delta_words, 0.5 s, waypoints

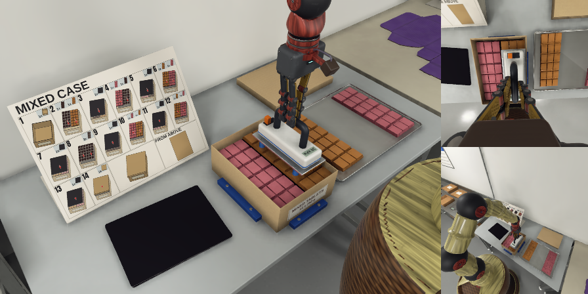R 161 574 711, 0 100 0, 80 0 60, 17. Base. Camera 778, -1 69 72, 100 1 0

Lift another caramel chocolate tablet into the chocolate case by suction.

R left 1 down 5 away 1 tipaway 0 close 8 B500500500
